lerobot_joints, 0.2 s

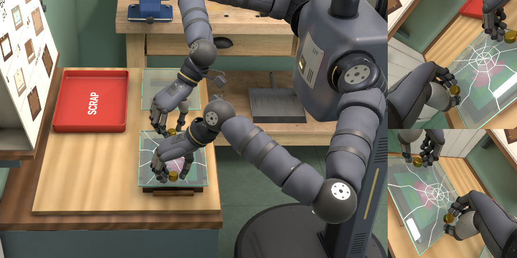R joints 102 17 -103 107 -119 65 -103, 506 53 69, 0 0 -100, 92 40 0, 26, tips 15 27 124, 21 68 125, 4 67 125, -13 65 122, -28 67 109. L joints 58 57 -50 116 61 -76 30, 531 229 68, -1 1 -100, -94 35 1, 25, tips 14 -27 124, 22 -67 126, 4 -67 125, -13 -65 122, -27 -66 110. Torso joints 586. Base. Camera 755 1415 1092, -18 -79 -59, -98 20 3
{"right_j1.pos": 101.7, "right_j2.pos": 17.4, "right_j3.pos": -102.9, "right_j4.pos": 107.3, "right_j5.pos": -118.6, "right_j6.pos": 64.9, "right_j7.pos": -103.3, "right_grip.pos": 27, "right_thumb_x.pos": 15.4, "right_thumb_y.pos": 26.5, "right_thumb_z.pos": 124.5, "right_index_x.pos": 20.7, "right_index_y.pos": 68.3, "right_index_z.pos": 125.5, "right_middle_x.pos": 4.2, "right_middle_y.pos": 66.7, "right_middle_z.pos": 124.9, "right_ring_x.pos": -12.6, "right_ring_y.pos": 65.2, "right_ring_z.pos": 122.0, "right_little_x.pos": -27.7, "right_little_y.pos": 67.4, "right_little_z.pos": 109.5, "left_j1.pos": 57.6, "left_j2.pos": 57.4, "left_j3.pos": -50.0, "left_j4.pos": 116.0, "left_j5.pos": 60.9, "left_j6.pos": -76.2, "left_j7.pos": 29.7, "left_grip.pos": 27, "left_thumb_x.pos": 14.4, "left_thumb_y.pos": -26.5, "left_thumb_z.pos": 124.3, "left_index_x.pos": 22.1, "left_index_y.pos": -66.9, "left_index_z.pos": 125.6, "left_middle_x.pos": 3.8, "left_middle_y.pos": -67.1, "left_middle_z.pos": 124.8, "left_ring_x.pos": -12.6, "left_ring_y.pos": -64.6, "left_ring_z.pos": 122.0, "left_little_x.pos": -27.2, "left_little_y.pos": -66.3, "left_little_z.pos": 109.5, "t1.pos": 585.6, "forward.pos": 0.0, "left.pos": 0.0, "turn_left.pos": 0.0}

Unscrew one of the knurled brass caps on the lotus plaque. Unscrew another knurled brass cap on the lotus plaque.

{"right_j1.pos": 101.9, "right_j2.pos": 9.7, "right_j3.pos": -102.5, "right_j4.pos": 103.9, "right_j5.pos": -118.1, "right_j6.pos": 82.0, "right_j7.pos": -79.0, "right_grip.pos": 28, "right_thumb_x.pos": 15.4, "right_thumb_y.pos": 26.1, "right_thumb_z.pos": 124.5, "right_index_x.pos": 20.5, "right_index_y.pos": 68.0, "right_index_z.pos": 125.0, "right_middle_x.pos": 4.3, "right_middle_y.pos": 66.0, "right_middle_z.pos": 125.0, "right_ring_x.pos": -12.6, "right_ring_y.pos": 68.2, "right_ring_z.pos": 122.0, "right_little_x.pos": -27.6, "right_little_y.pos": 70.3, "right_little_z.pos": 109.4, "left_j1.pos": 57.9, "left_j2.pos": 58.0, "left_j3.pos": -48.7, "left_j4.pos": 107.7, "left_j5.pos": 80.3, "left_j6.pos": -70.5, "left_j7.pos": -4.4, "left_grip.pos": 27, "left_thumb_x.pos": 14.4, "left_thumb_y.pos": -27.1, "left_thumb_z.pos": 124.3, "left_index_x.pos": 21.6, "left_index_y.pos": -67.3, "left_index_z.pos": 125.6, "left_middle_x.pos": 3.8, "left_middle_y.pos": -67.7, "left_middle_z.pos": 125.1, "left_ring_x.pos": -12.6, "left_ring_y.pos": -68.4, "left_ring_z.pos": 122.0, "left_little_x.pos": -27.2, "left_little_y.pos": -70.1, "left_little_z.pos": 109.5, "t1.pos": 585.5, "forward.pos": 0.0, "left.pos": 0.0, "turn_left.pos": 0.0}
